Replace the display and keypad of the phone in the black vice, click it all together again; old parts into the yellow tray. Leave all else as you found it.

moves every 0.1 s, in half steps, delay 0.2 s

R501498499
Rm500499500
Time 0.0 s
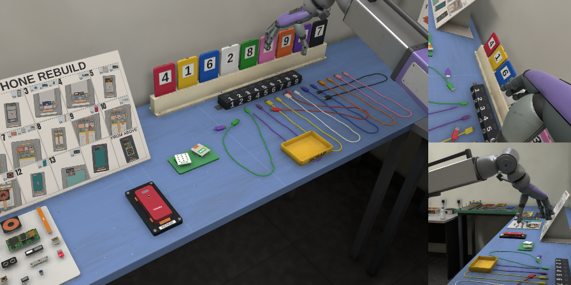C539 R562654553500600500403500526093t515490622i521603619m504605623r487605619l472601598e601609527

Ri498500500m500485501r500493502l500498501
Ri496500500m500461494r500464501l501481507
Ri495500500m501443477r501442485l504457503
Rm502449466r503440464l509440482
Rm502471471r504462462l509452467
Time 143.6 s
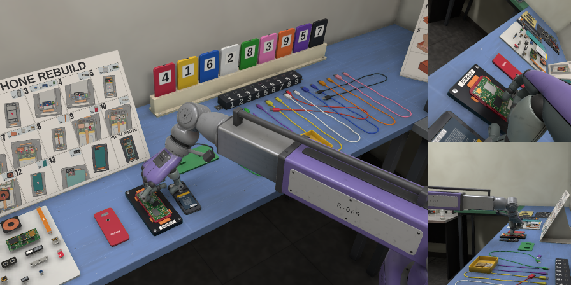C539 R477705444503600502417503444023t517519606i516578608m507536587r491531579l482532570e515652445

R504488502
R510480505t500498500
R531478510499504501500
R553482519499510501500
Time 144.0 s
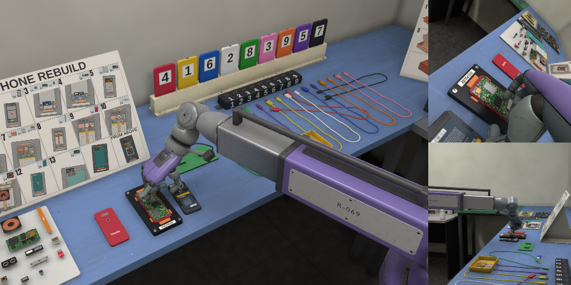C539 R477704444503600502417503444025t516517607i516578605m507536587r491531579l482532570e516651445

R564496526499512501500
R560510524500510503500
R539520516499506501500
R520520507
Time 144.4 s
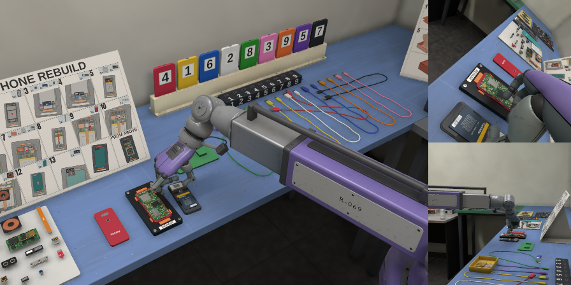C539 R487702448502600501414502450026t516517607i516579605m507536587r491531579l482532570e528650447

R504514502
hold
hold
hold
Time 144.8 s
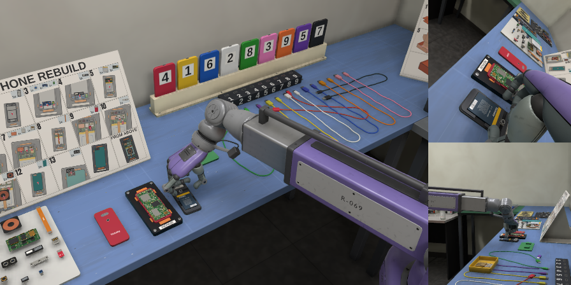C539 R491706449501600500413501451026t516517607i516579605m507536587r491531579l482532570e530653448

R501506499
R500514500501502501500
R500518500
R500518500
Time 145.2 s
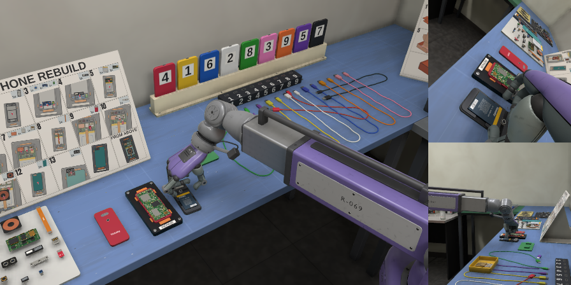C539 R491707449501600501413501451026t516517607i516579605m507536587r491531579l482532570e530654448

R501516499
R500512500
R500506500
hold
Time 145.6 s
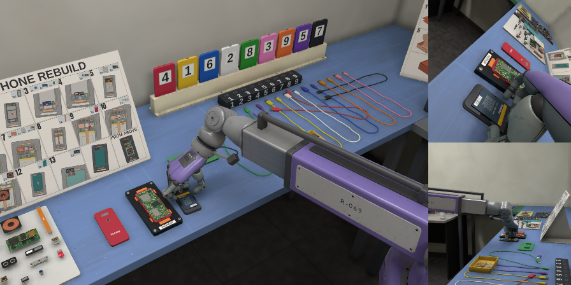C539 R491711449501600501412501452026t516517607i516579605m507536587r491531579l482532570e530657448

hold
Rt500503499i500497500
Rt501506498i501494500
Rt501504498
Rt501504499i501495500
Rt500501500i500498499r500500499
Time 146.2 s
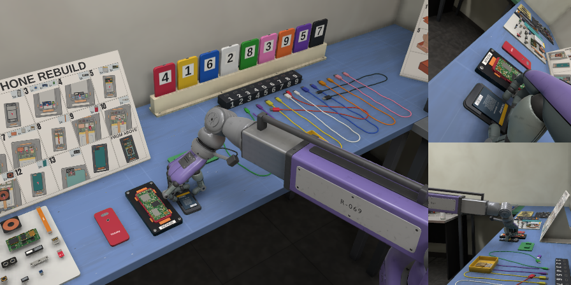C539 R491711449501600501412501452020t517520605i517575606m507536587r491531579l482532570e530657448

Rt500504499i501495498m500499498r500499497l501500499
Rt500506499i501494498m500498496r500499496l501499496
Rt500508498i501493498m500498496r500499496l502499496
Ri501492498m500498496r500499496l502499496
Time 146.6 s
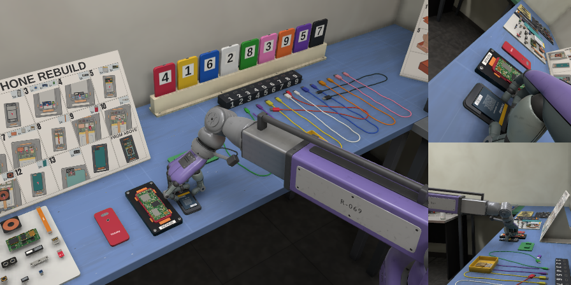C539 R491711449501600501412501452019t517521605i517573605m507536586r491531578l482532569e530657448

Rt500509497i501492497m500498496r500499496l501500496
Rm500499496r500499496l501499496
Rm500499496r500499496l501499496
Rm500499496r500499496l501500496
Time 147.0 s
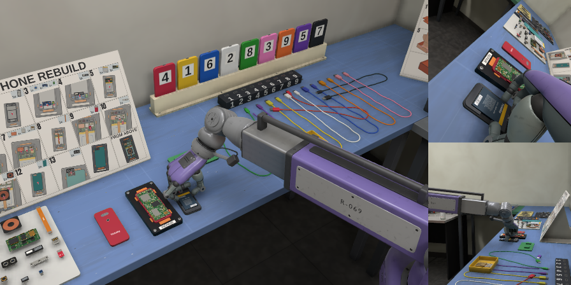C539 R491711449501600501412501452017t517521606i517573605m507533580r491530573l483531563e530657448

R501496499m500499496r500499496
R501490499m500499496r500499496
R500482500m500499496r500500496l500500498
R500474500
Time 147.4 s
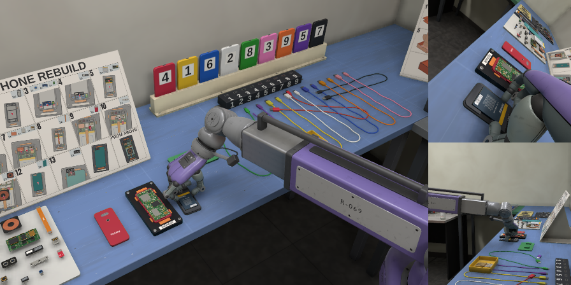C539 R491710449501600501412501452016t517521605i517573605m507532575r492528569l484531559e530657448

R493466495m500500498r500500497
R479458486500498500500
R459464478500494500500m500501498r500500497
R439480469500490500500
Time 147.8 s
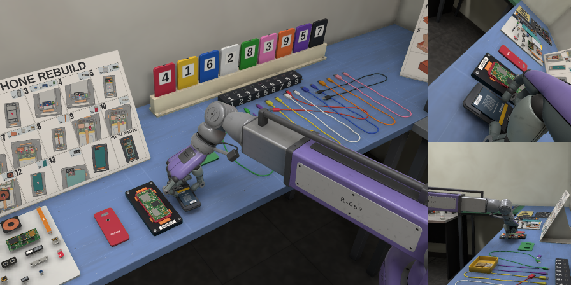C539 R490705449501600501412501452016t517521605i517573605m507531572r492528566l484531557e528651447

R432494464500490500500
R436502466500490500500
R454508474
R472512485499496501500
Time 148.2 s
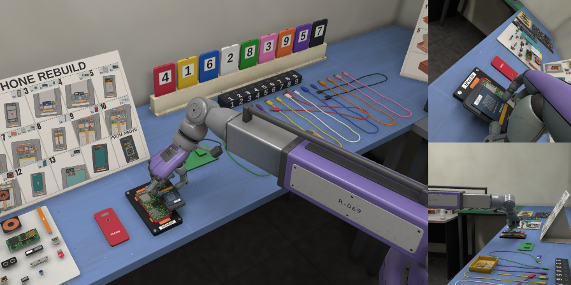C539 R477701442501600501416502446016t517521605i517573605m507532570r492528565l483531556e515649443

R490510492
R497506497
hold
hold
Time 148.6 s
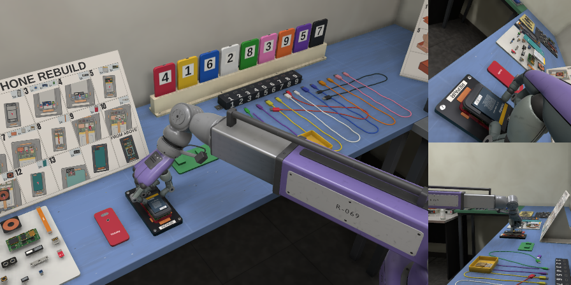C539 R472704440501600501417501444016t517521605i517573605m507532570r492528565l483531556e512652442

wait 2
R501502501499500499500
R503506503496500496500
R501510501
R501508501
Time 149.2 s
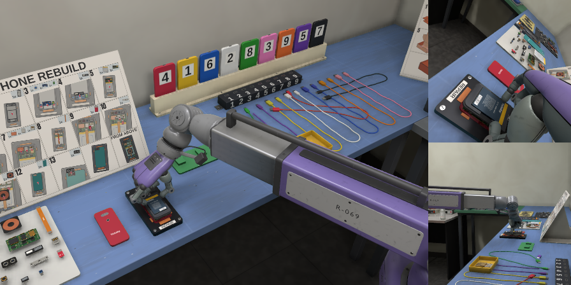C539 R472705440502600499417502444016t517521605i517573605m507532570r492528565l483531556e511652443

R500506500
R500504500t500506498i501493498
Rt500502499i500498499r500500499
R503496500t500499500i500501500r500500501l500500501
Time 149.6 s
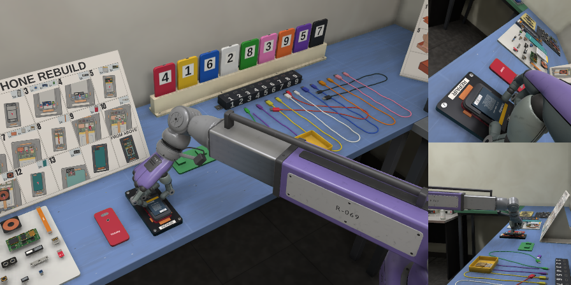C539 R472706440503600499417502444016t517522605i517574605m507532570r492528565l483531556e511654443

R503492500r499500500l500500499
Rt500499501i500501500r500500499l500500499
R500494500t499497501i499504500m500501506r500500503l500501504
Rt499497501i499504500m500502509r500500505l500500506
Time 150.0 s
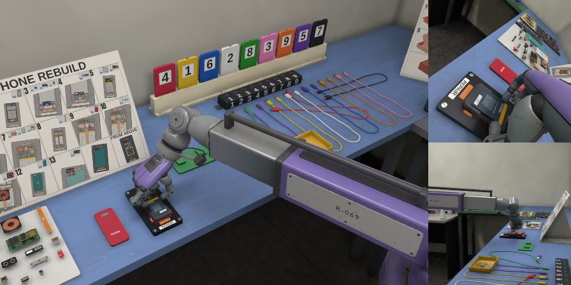C539 R472706440503600499417502444018t517521606i517574605m507532570r491528565l483531555e511653443

Rm500502509r500502509l499501510
Rm500503509l499500505
Rm500502507l500500506
R501496499m500502506r500502504l500501506
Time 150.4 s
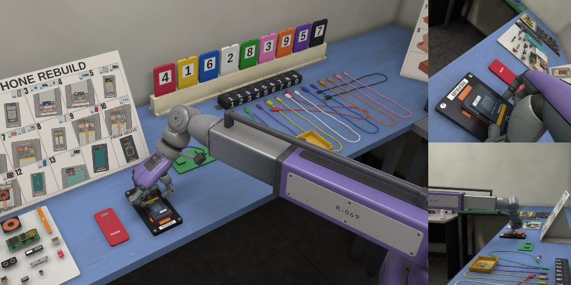C539 R472705440503600499417502444024t516518607i516578605m507534581r492529574l482531564e511653443

R501494499t500502499i500498500l500501506
R501492501t501505498i501495500
R500492503500500503500t501508498i501492500l500501502
R498494504t501510498i501490500
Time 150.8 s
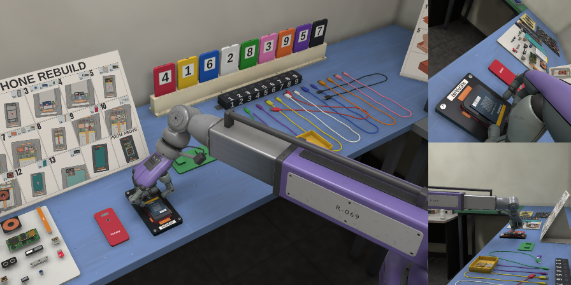C539 R472705440503600499417502444023t516519606i516577605m507536586r492531578l482532570e511652443

R497496506t501509499
R495496507500500503500t500505498i501494497m500499499r500499498l500500499
R495496507t500495500i500499500m499500500r499500500l500500501
R497498508t500497500i500497500l500500501
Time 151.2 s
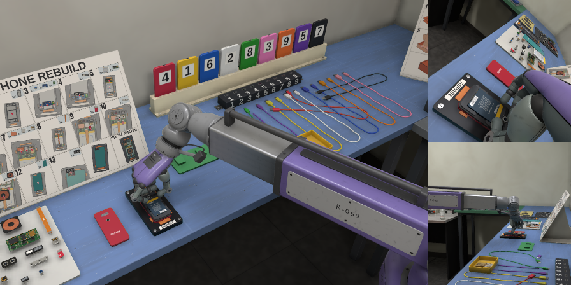C539 R471704441501600499417500444006t517530604i518566605m507536586r492531578l482532570e510652445

R495500510t500501501i500498501
R495500507500500503500
R497500506t500504500m500500501r500500499
R498502504t501508496i502491495m500500499r500499497l501500498
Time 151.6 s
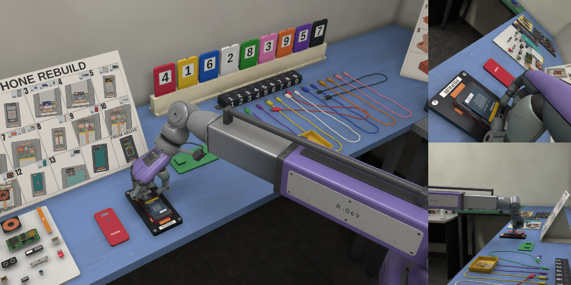C539 R469704443500600499417499444006t517529604i518564605m506536586r491532579l481532571e510652446

R498504504501500501500t500501500i500499500m500500501r500500499l501500500
R500506503t500502499i500498499m501500500
R501510501t500498501i499504502m500500501
R501516499t500499501
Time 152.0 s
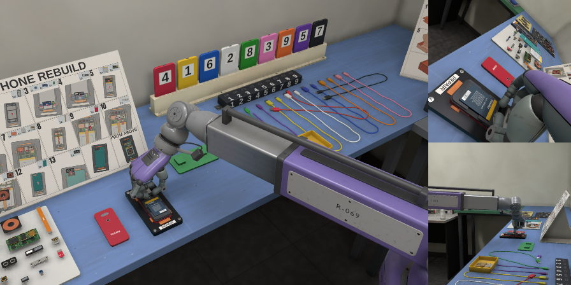C539 R469705443499600499417499444000t518533603i519560603m506536586r491531578l482532570e510653447

R501522499
R503524500
R503530500500500500500i499503502
Ri499503503
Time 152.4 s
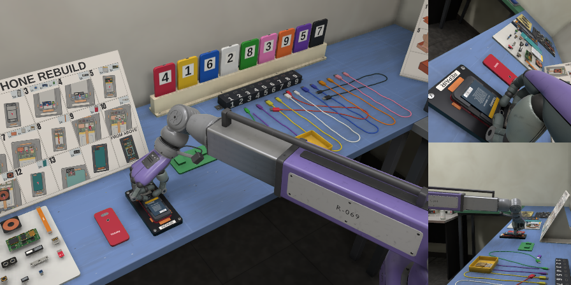C539 R469707444499600499417498444001t518533602i519562602m506536587r491532578l482532570e509655447

Rt500495503i499505505
R501514499t500493505i498507506
R501500499t500492505
R501488499t500492505i498509507
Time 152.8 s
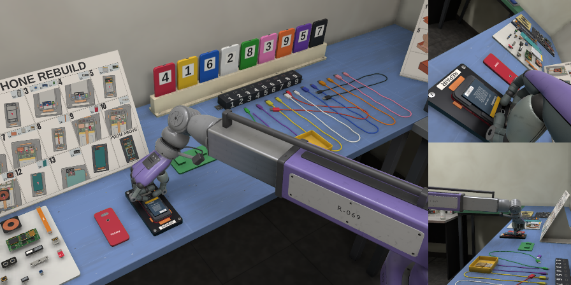C539 R469707444499600499417498444002t517532602i519562602m506536587r491532578l482532570e510656447

R503480497t500493503i498509505
R516480491499500493500t501498500i499507503
R531484483495500486500t500502499i500499499
R536494480492500480500t500503498i501496497
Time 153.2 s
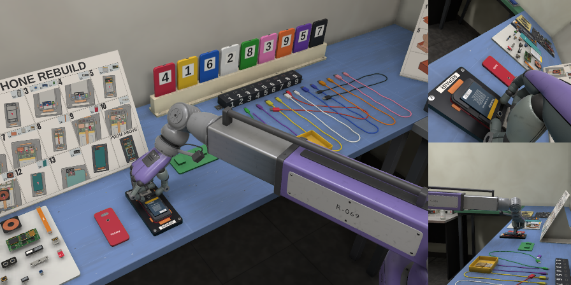C539 R470704443501600498417500444014t518525606i517572608m506536587r491532578l482532570e510652446

R533504480494502481500i501495497
R523510487495502488500t500502499
R510510493
R503516500
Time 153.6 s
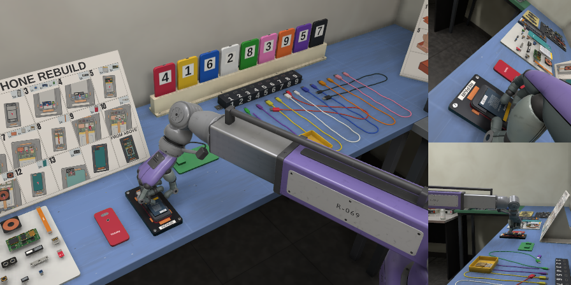C539 R477705439512599494417507445009t518528604i518567605m506536587r491532578l482532570e511652444

R500522500
R501526501
R503528503501498499500
R506526503i499503505
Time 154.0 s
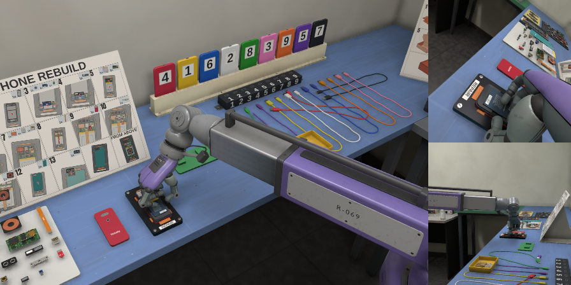C539 R476707438511599493417506445006t517529604i519565601m506536587r491532578l482532570e511654445

R506522503i498504507
R507510505i498505509
R507498505i498506509
R507488505i498507509
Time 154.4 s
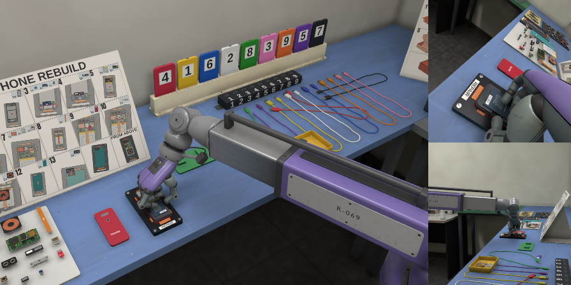C539 R476707438512599493417506444006t518529604i519564601m506536587r491532578l482532570e511654445

R503484506i498506507
R492484512
R481486523i499502501
R469488537i501497496
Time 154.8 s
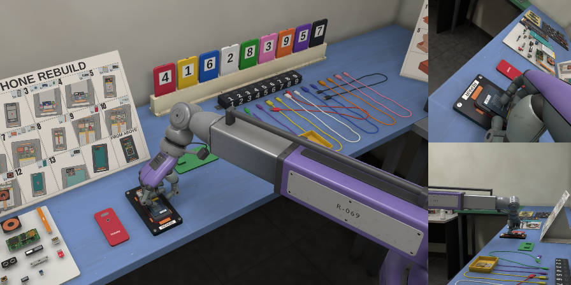C539 R476704440512599494417507444009t518529604i517571610m506536587r491532578l482532570e511651446

R461490546
R465496542i501497496
R474500531
R488500516
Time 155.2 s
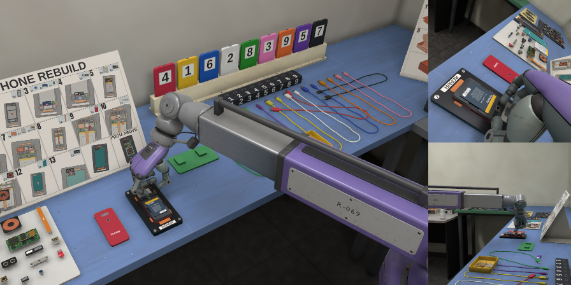C539 R469703448513599494418507444008t518529604i518568606m506536587r491532578l482532570e503650454

hold
hold
hold
hold
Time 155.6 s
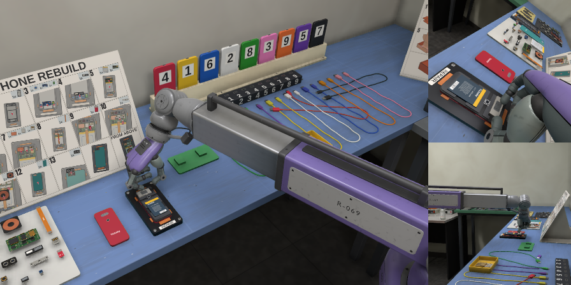C539 R468703450512599494417507444008t518529604i518567605m506536587r491532578l482532570e501650456

Rt500497500i500502500
Rt499494500i499506500
R500498500t499493501i499506500
hold
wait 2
